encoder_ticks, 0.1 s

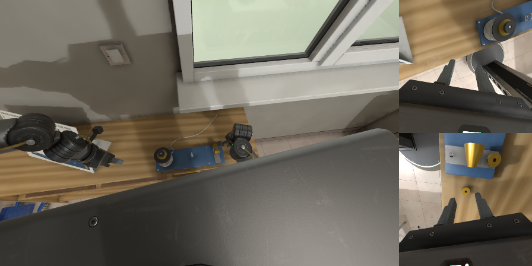R joints -7 7 -18 104 43 -97 53, 342 -254 72, 0 0 -100, 97 24 0, 42. L joints 82 54 -118 125 -51 -20 -66, 370 290 230, 5 -20 -98, -62 -78 12, 46. Torso joints 913. Base. Camera 111 -14 848, 43 -11 -90, -24 -97 0
1964,2131,1842,3237,2536,942,2647,42,2983,2667,708,3474,1464,1815,1299,46,913,0,0,2048

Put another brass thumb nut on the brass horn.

1962,2131,1845,3237,2533,944,2638,42,2983,2667,708,3475,1464,1814,1300,46,913,0,0,2048
